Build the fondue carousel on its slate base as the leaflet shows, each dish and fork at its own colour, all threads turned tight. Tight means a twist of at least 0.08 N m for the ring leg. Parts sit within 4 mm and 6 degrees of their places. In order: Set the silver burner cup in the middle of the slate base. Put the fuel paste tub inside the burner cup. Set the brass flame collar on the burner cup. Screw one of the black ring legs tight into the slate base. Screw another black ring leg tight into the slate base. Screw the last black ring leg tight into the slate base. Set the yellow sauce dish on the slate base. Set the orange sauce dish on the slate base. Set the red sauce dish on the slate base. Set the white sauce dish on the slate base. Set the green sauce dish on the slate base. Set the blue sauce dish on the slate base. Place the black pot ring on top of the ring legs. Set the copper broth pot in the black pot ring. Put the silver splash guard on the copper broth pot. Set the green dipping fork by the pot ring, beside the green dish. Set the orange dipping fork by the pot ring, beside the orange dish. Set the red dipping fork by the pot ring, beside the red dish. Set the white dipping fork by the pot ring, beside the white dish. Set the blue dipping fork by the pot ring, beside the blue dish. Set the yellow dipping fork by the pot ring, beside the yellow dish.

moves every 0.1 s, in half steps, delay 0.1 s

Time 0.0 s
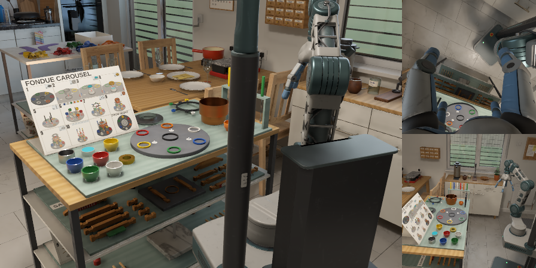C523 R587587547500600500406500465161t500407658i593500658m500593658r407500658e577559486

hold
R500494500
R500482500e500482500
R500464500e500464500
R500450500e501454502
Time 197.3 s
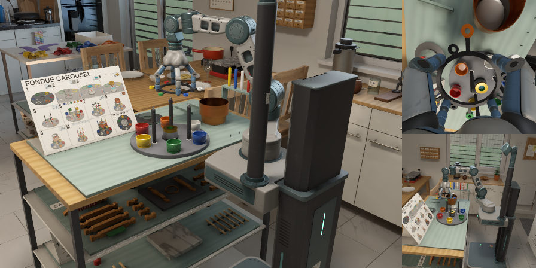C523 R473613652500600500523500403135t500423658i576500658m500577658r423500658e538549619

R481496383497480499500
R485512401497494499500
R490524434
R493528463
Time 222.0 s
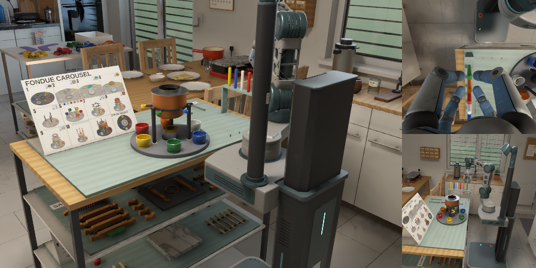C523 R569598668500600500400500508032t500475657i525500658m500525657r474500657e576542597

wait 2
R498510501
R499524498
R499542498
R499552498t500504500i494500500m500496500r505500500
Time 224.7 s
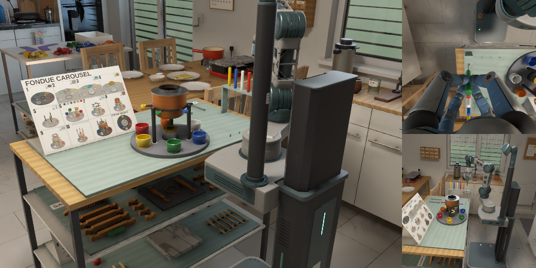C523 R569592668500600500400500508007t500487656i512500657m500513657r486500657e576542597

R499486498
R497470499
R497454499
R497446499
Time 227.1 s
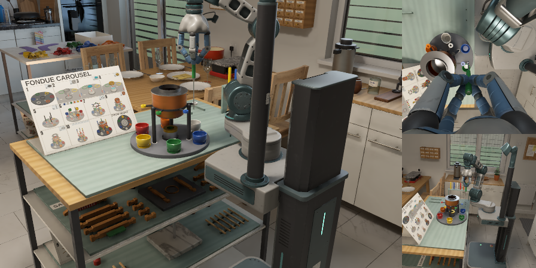C523 R490572598500600501491501400007t500487656i512500657m500513657r486500657e555545606

R377498489
R393498508
R419500517
R445502516
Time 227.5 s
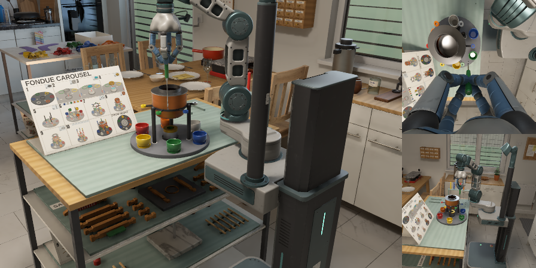C523 R467572596500600500492500400007t500487656i512500657m500513657r486500657e531542601

R470504512
R487504506
R495504503t500516491i472499482m500474482r527499483
R498502501
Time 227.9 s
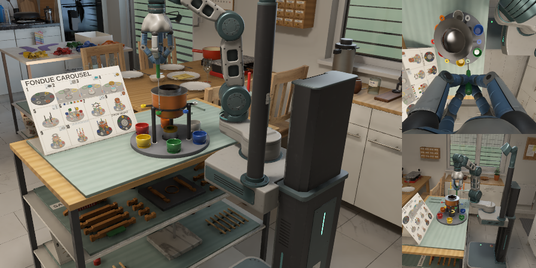C523 R461572598500600500492500400007t500487656i512500657m500513657r486500657e524543601

hold
hold
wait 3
R498508501i473499481r527499483
R498514501
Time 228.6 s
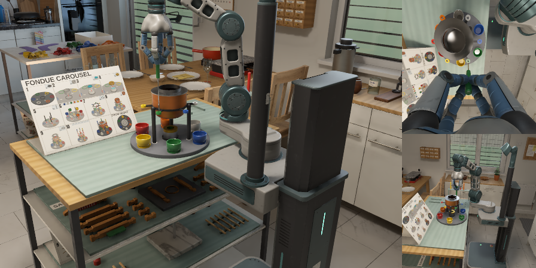C523 R461573598499600500492500400007t500487657i512500657m500513657r486500657e524543601

R498514501
R500510500
hold
Ri473499482r527499483
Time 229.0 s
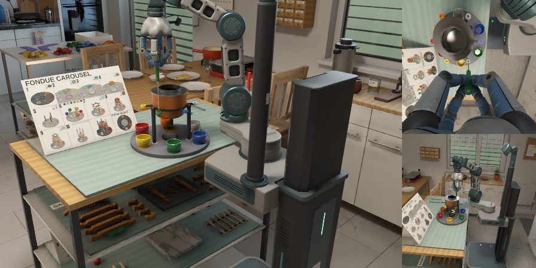C523 R461576598500600501492500400007t500487657i512500657m500513657r486500657e525543601

R500500500i473499482r527499483
Ri473499482r527499483
Ri473499482r527499483
Ri473499482r527499483
Ri473499482r527499483
Ri473499482r527499483
Ri473499482r527499483
Ri473499482r527499483
Ri473499482r527499483
R500504500i473499482r527498483
R500512500i473498482r527498483
R499518503i473498482r527498483
R499522503i473498482r527498483
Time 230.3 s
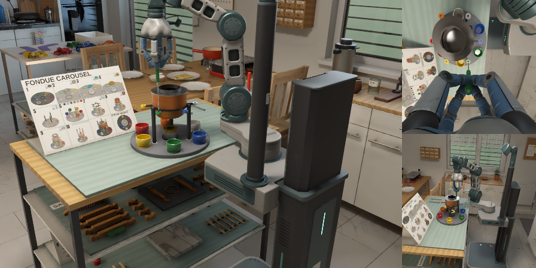C523 R461577598500600501492500400007t500487657i512500657m500513657r486500657e526543601

R500520500i473498482r527498483
R500514500i473498482r527498483
R500506500i473498482r527498483
Ri473498482r527498483
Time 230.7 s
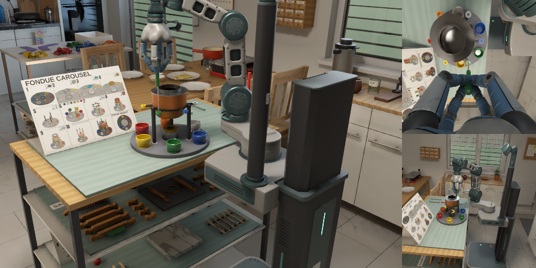C523 R460581598500600501492500400007t500487657i512500657m500513657r486500657e528543602

Ri473498482r527498483
Ri473498482m500473482r527498483
Ri473498482r527498483
Ri473498482r527498483
Ri473498482r527498483
R500502500i473498482r527498483
R500512500i473498482r527498483
R500526500i473498482r527498483
R499550503i473498482r527498483
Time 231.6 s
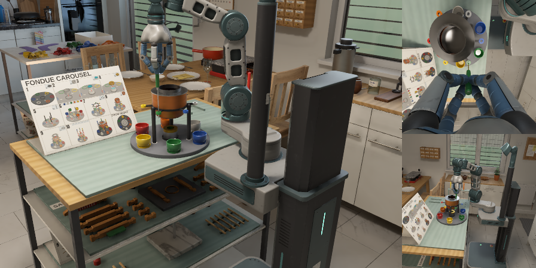C523 R460582598500600501492500400007t500487657i512500657m500513657r486500657e528543602

R499570503i473498482r527498483
R499582503i473498481r527498482
R501580502i473498481r527498482
R501562502i473498481r527498482
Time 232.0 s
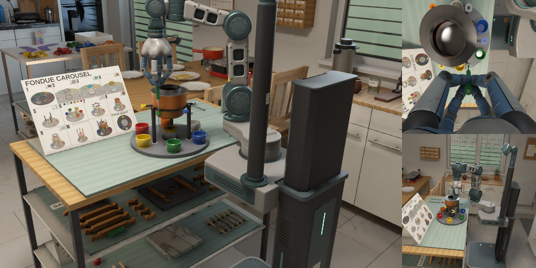C523 R460595599500600500492500400007t500487657i512500657m500513657r486500657e531543603

R502542499500500500500i473498482r527498483
R502522499i473498482r527498483
R501512502i473498481r527498482
Ri473498481r527498482
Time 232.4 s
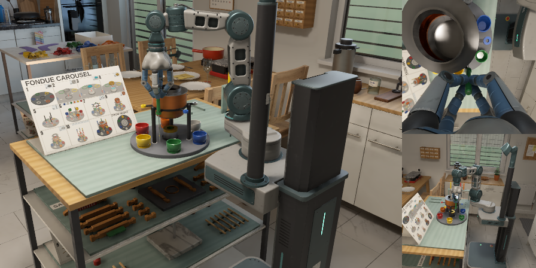C523 R460605599500600500492500400007t500487657i512500657m500513657r486500657e532543604

R500502500i473498481m500473481r527498482
Ri473498481r527498483
Ri473498481r527498483
Ri473498482r527498483
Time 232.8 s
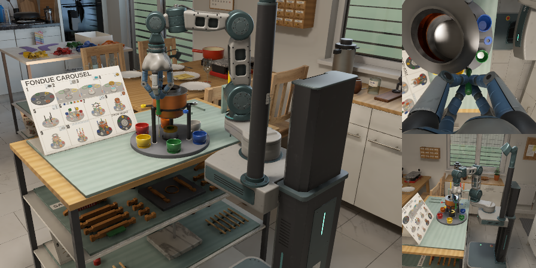C523 R460606599500600500492500400007t500487657i512500657m500513657r486500657e532543604

Ri473498482r527498483
Ri473498482r527498483
Ri473498481r527498482
Ri473498481r527497482
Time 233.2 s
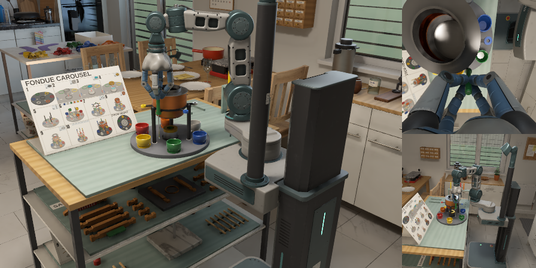C523 R460606599500600500492500400007t500487657i512500657m500513657r486500657e532543604

Rt500508496i485499492m500486492r514499493
R500498500t500499500i500500501m500501500r500500501
Rt500498500i502500500m500502500r498500500
Rt500496500i504500500m500504500r496500500
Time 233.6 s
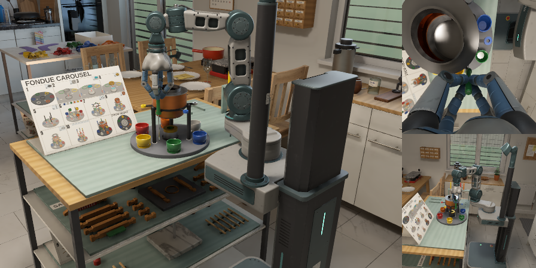C523 R460606599500600500492500400009t500486657i513500658m500514657r485500658e532543604

Rt500496500i504500499m500504500r496500499
hold
Ri504500500m500503500
Rt500499500i504500500
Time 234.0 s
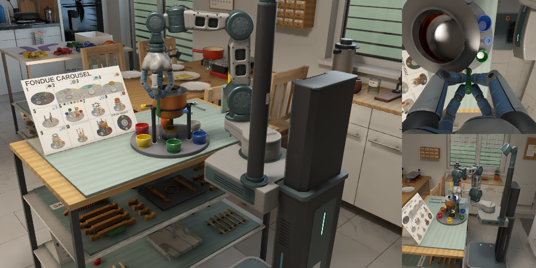C523 R460606599500600500492500400018t500481657i517500657m500518657r481500657e532543604

Rt500499500m500502500
hold
hold
hold
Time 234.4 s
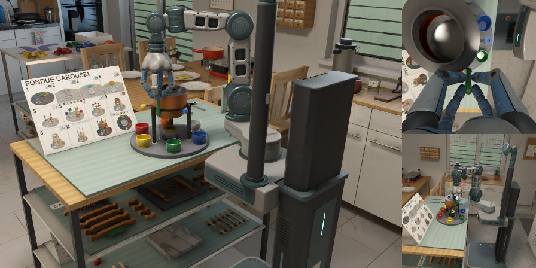C523 R460606599500600500492500400021t500480657i520500657m500520657r480500657e532543604

hold
R500488500
R500474500
R500456500
R507448505t500495500i505500500m500505500r494500500
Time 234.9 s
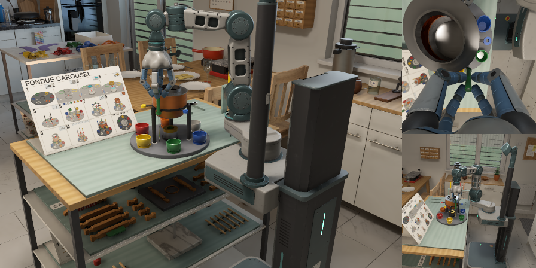C523 R460603599500600500492500400022t500480657i520500657m500520657r480500657e532543603

R528452520
R550464538500504500500r495500500
R575478557500514500500
R592490571500526500500e586500516
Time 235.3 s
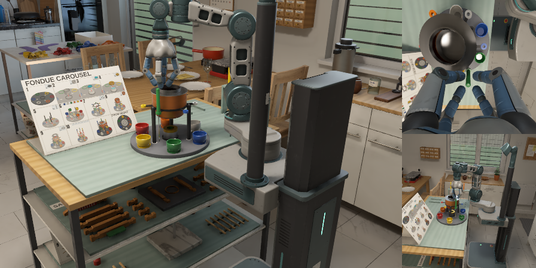C523 R465594603500600500491500400030t500475657i525500657m500525657r475500657e537542604

R599498576500540500500
R603504579499552498500
R599508576499558498500
R599510576501560497500
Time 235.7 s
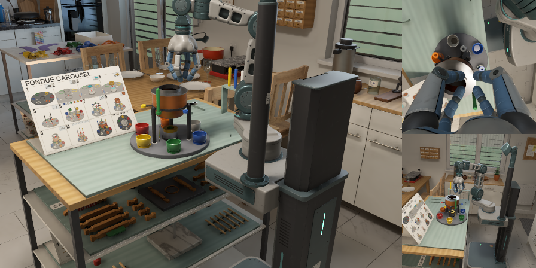C523 R485593618499600500465499406031t500475657i525500657m500525657r474500657e555543606

R602510577502560499500
R602510577500562500500
R601508575500562500500
R601508575499562498500
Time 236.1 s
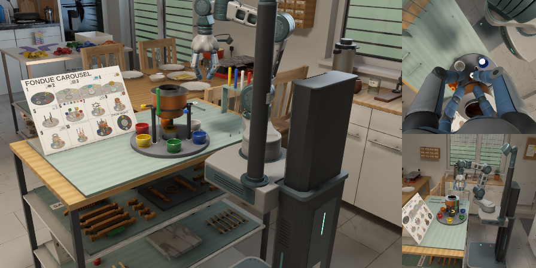C523 R506595634499600500429499430031t500475657i525500657m500525657r474500657e569544601

R602508577501562497500
R600508578501560497500
R600504578502560499500
R602502577500558500500
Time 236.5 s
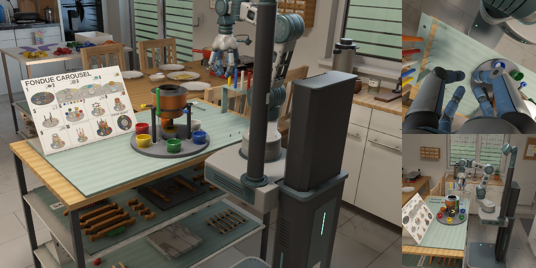C523 R527597650500600500405500467031t500475657i525500657m500525657r474500657e573544595

R602500577500550500500
R600498578502538499500
R591500572502524499500
R579500562502512499500
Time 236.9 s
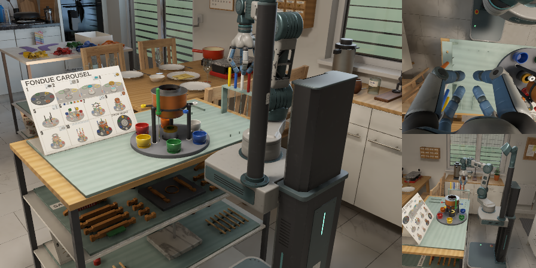C523 R548597665500600500400500503031t500475657i525500657m500525657r474500657e572543598

R557500544
R536500529
R519500515
R509500509
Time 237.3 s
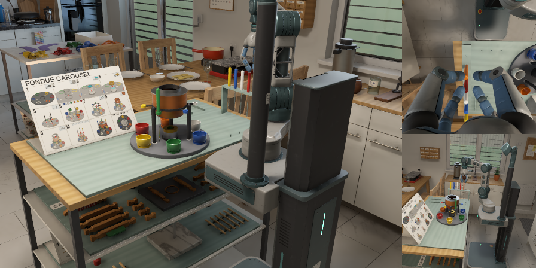C523 R561598675500600500400500508031t500475657i525500657m500525657r474500657e573542604

hold
hold
R498500501500500500500
hold
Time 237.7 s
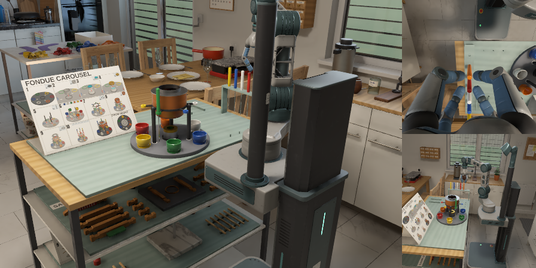C523 R562598676500600500400500508031t500475657i525500657m500525657r474500657e573542605

R500500500
hold
hold
hold
R500512500
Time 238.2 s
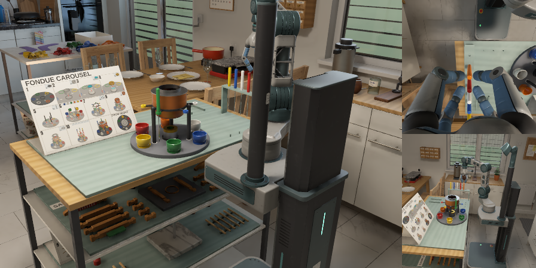C523 R562598676500600500400500508031t500475657i525500657m500525657r474500657e573542605

R503526496e516500497
R503542496e520500495
R503552496t500504500i495500500m500495500r504500500
R501548497
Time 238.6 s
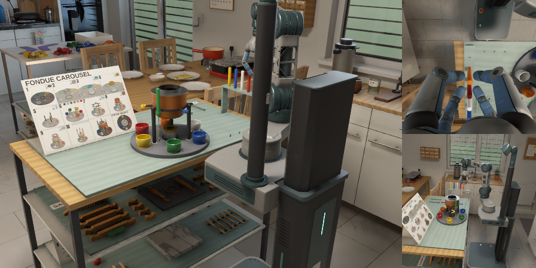C523 R563604676500600500400500508031t500475657i525500657m500525657r474500657e575542605

R499536498t500504500i495500500r504500500
Rt500504500i495500500m500495500r504500500
R500506500t500504500i495500500m500495500r504500500
Rt500504500i495500500r504500500
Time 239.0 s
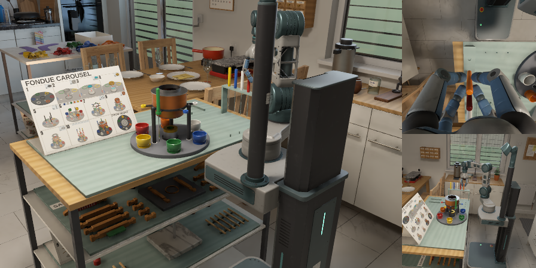C523 R563610675500600500400500508020t500480657i519500657m500519657r479500657e576542604

Rt500505500i495500500m500495500r504500500
Rt500504500i495500500m500495500r504500500
Rt500505500i495500500m500495500r504500500
Rt500499500i499500500m500500499r505500500
R500492500t500503498i495500497m500494497r504500498
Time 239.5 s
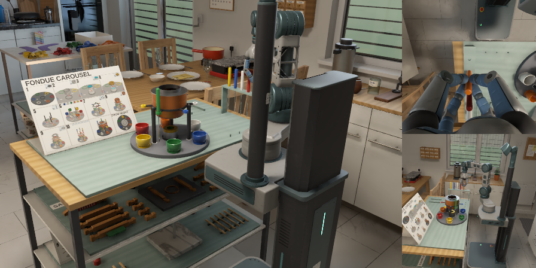C523 R563610675500600500400500508011t500485658i514500658m500515658r484500658e576542604

R500480500t500510494i484500491m500484491r514500492
R500458500t500517490i475500484m500475485r523500485
R498434501t500513493i479500488m500480488r519500489
R498426501i480500488m500480489r518500490
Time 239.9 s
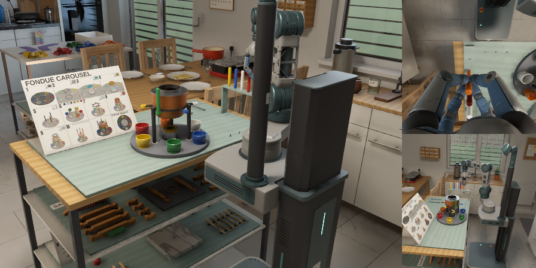C523 R563606675500600500400500508008t500486656i513500657m500513657r486500657e576542604

R500440500t500514493i478500486m500478487r520500488
R502460499t500515492i475500484m500475485r523500486
R500478500t500517491i473500482m500473483r525500484
R498490501t500517490m500473482
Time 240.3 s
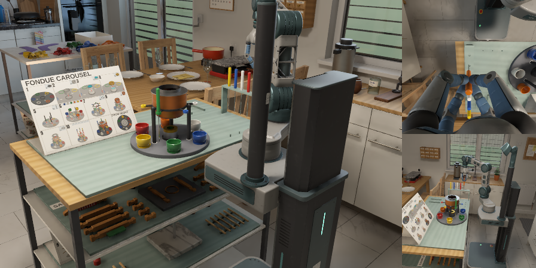C523 R563594675500600500400500508008t500487656i513500657m500513657r486500657e574542605

R498496501
Rt500515492i476500485m500476485r522500486
Rt500511494i480500489m500481489r518500490
hold
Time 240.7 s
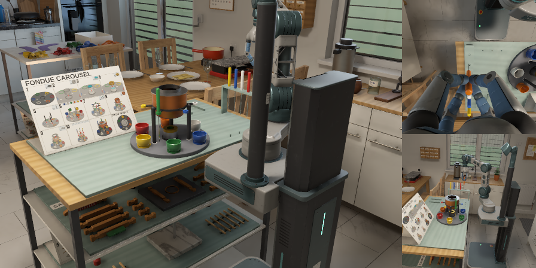C523 R563592676500600500400500508008t500487656i513500657m500513657r486500657e574542606

Ri480500488
Rt500512494
R500498500
R499488498
R498474496
R498458496
R499446498
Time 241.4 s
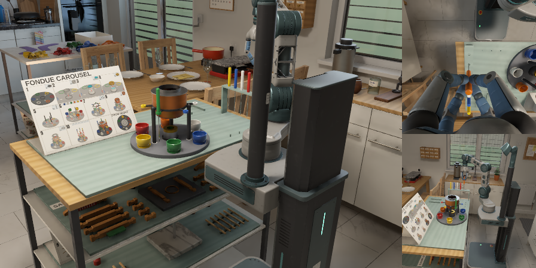C523 R562590675500600500400500508008t500486657i513500657m500513657r486500657e574542606

R500440500
R495442498t500514493i477500486m501478487r521500488
R474450493t500515491i475500483m501475484r523500485
R447460483500496500500t500517490i472500481m501473482r526500483
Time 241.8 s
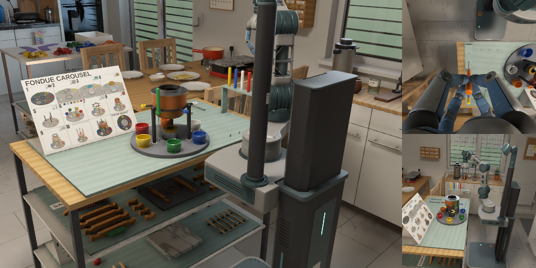C523 R562578675500600500400500508008t500487657i512500657m500513657r486500657e572543610

R415474472499478498500
R393488463499456498500m501473482
R381500460500432500500t500512494i480500487m501480488r518500489
R378506459498414501500t500513493i478500486m501478487r520500487
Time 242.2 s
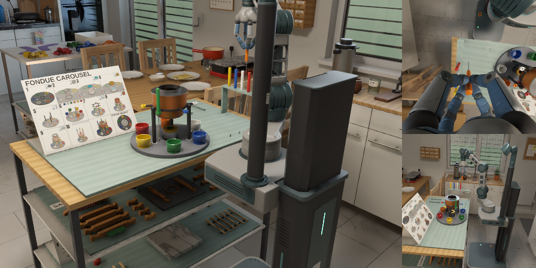C523 R547572670501600500400501493007t500487656i512500657m500513657r486500657e566543610

R377508458498404501500t500515492i475500484m501475485r523500486
R376508456499402503500t500517490i472500481m501473482r526500483
R376506456499404503500m501473482
R378502459501404502500m501473482
